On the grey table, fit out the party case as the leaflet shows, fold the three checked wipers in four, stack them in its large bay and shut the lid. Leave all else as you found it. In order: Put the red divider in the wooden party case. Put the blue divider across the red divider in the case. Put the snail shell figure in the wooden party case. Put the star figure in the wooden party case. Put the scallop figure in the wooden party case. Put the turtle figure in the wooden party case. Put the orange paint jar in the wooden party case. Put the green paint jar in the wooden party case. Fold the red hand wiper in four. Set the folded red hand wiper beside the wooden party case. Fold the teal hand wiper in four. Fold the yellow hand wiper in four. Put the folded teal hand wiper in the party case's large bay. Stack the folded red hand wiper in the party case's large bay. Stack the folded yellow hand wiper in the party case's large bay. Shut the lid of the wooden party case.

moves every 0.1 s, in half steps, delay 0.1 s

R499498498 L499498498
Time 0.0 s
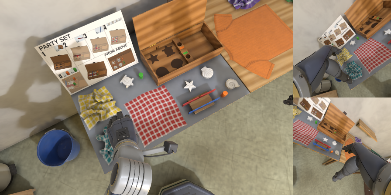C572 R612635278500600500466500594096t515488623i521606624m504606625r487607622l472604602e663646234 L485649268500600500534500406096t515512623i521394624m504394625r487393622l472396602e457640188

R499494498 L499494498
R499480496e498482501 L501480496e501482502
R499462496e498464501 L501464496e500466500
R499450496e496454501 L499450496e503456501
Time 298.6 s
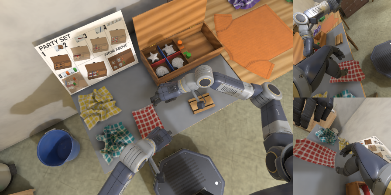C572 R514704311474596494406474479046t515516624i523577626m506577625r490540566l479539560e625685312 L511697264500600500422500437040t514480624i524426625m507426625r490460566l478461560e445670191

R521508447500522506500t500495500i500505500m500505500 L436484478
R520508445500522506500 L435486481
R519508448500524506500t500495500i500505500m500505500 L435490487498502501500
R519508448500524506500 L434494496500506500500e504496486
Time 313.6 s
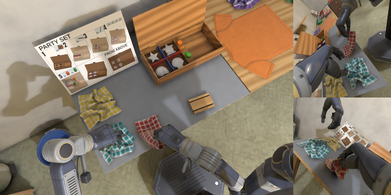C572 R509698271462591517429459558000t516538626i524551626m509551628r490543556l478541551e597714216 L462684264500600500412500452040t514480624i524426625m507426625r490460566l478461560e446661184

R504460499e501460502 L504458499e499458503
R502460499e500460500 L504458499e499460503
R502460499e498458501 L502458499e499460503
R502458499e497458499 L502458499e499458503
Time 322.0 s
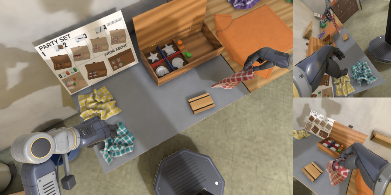C572 R602670338456590495439474575000t516539626i524551626m509551628r490543556l478541551e672658256 L463655265499600500413500452040t514480624i524426625m507426625r490460566l478461560e446631184

hold
hold
hold
hold
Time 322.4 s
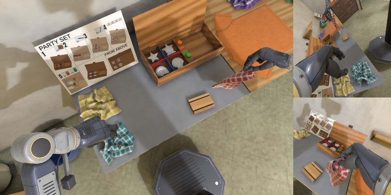C572 R602670338456590495439474575000t516539626i524551626m509551628r490543556l478541551e672658256 L463655265499600500413500452040t514480624i524426625m507426625r490460566l478461560e446631184

hold
hold
hold
R505500496502496499500e505492503
R509502495501490497500
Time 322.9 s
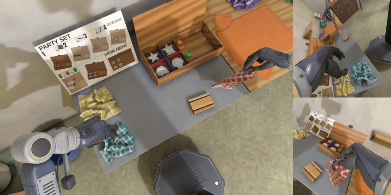C572 R602670338456590495439474575000t516539626i524551626m509551628r490543556l478541551e672658256 L463655265499600500413500452040t514480624i524426625m507426625r490460566l478461560e446631184

R511506494500482494500
R513508494502478493500
R517510493504476492500
R517510493503474491500
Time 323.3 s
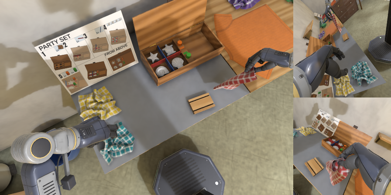C572 R604672337461591491428476566000t516539626i524551626m509551628r490543556l478541551e673656259 L463655265499600500413500452040t514480624i524426625m507426625r490460566l478461560e446631184

R517510493501474491500
R515510493501476491500
R515510493502476493500
R515512495502476493500
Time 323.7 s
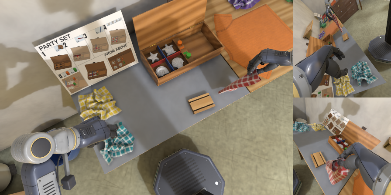C572 R608675336469594485416480550000t516539626i524551626m509551628r490543556l478541551e673653263 L463655265499600500413500452040t514480624i524426625m507426625r490460566l478461560e446631184

R511518496501480491500e502484518
R508524499501486491500e501488516
R504524505500490494500e497494518
R497522511500494494500
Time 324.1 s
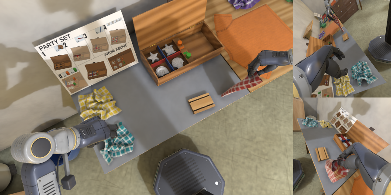C572 R611679336477596483409485538000t516539626i524551626m509551628r490543556l478541551e673651267 L463655265499600500413500452040t514480624i524426625m507426625r490460566l478461560e446630184

R491518518500498494500
R486516523498502494500
R485514526499504496500
R485512526499504496500
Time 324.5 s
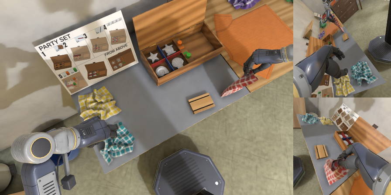C572 R608683340481596481408489538000t516539626i524551626m509551628r490543556l478541551e672650272 L463655265499600500413500452040t514480624i524426625m507426625r490460566l478461560e446630184

R485512526499504496500
R485512526499506498500
R485512526499506498500
R485514524499504498500e489494525
